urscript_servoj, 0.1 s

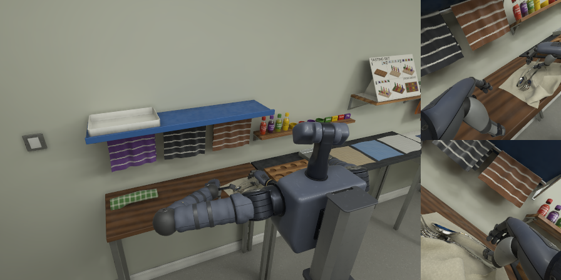R joints 66 31 -107 109 -30 -72 108, 574 -28 886, 70 17 -69, 67 16 72, 18, tips 15 30 124, 20 63 125, 4 63 125, -13 64 122, -28 65 109. L joints 56 81 -79 133 21 -33 76, 470 220 933, 27 -31 -91, -92 19 -34, 85, tips 15 3 125, 24 -97 126, 6 -97 126, -10 -40 66, -22 -39 59. Torso joints 682. Base. Camera -568 616 1816, 84 -29 -45, -32 -95 -1
servoj([1.1564, 0.5440, -1.8750, 1.9028, -0.5201, -1.2523, 1.8913]) # right
rq_move(207) # right
set_thumb([0.015, 0.030, 0.124]) # right
set_index([0.020, 0.063, 0.125]) # right
set_middle([0.004, 0.063, 0.125]) # right
set_ring([-0.013, 0.064, 0.122]) # right
set_little([-0.028, 0.065, 0.109]) # right
servoj([0.9841, 1.4077, -1.3808, 2.3225, 0.3702, -0.5685, 1.3320]) # left
rq_move(29) # left
set_thumb([0.015, 0.003, 0.125]) # left
set_index([0.024, -0.097, 0.126]) # left
set_middle([0.006, -0.097, 0.126]) # left
set_ring([-0.010, -0.040, 0.066]) # left
set_little([-0.022, -0.039, 0.059]) # left
set_torso([0.682])
set_base([0.000, 0.000, 0.0000])

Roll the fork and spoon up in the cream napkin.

servoj([1.1549, 0.5495, -1.8737, 1.9186, -0.5211, -1.2614, 1.8842]) # right
rq_move(181) # right
set_thumb([0.015, 0.024, 0.124]) # right
set_index([0.021, 0.069, 0.125]) # right
set_middle([0.004, 0.069, 0.125]) # right
set_ring([-0.013, 0.070, 0.122]) # right
set_little([-0.028, 0.072, 0.109]) # right
set_little([-0.021, -0.039, 0.059]) # left
set_base([0.000, 0.000, 0.0005])
